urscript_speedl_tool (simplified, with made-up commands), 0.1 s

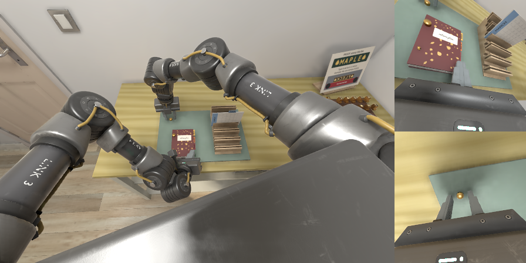R -138 625 488, 0 100 0, 99 0 12, 35. L -21 611 280, 22 53 82, 95 -29 -7, 0. Base. Head -20 57. Camera 1454, 0 84 54, 100 0 0

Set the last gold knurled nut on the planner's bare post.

right: speedl(in_tool([0.001, 0.002, 0.023, 0.00, 0.00, 0.00]), a=5)
right: rq_move(174)
left: speedl(in_tool([0.000, 0.000, 0.000, 0.00, 0.00, 0.00]), a=5)
left: rq_move(255)
set_base([0.000, 0.000, 0.00])
set_head([0.00, 0.00])
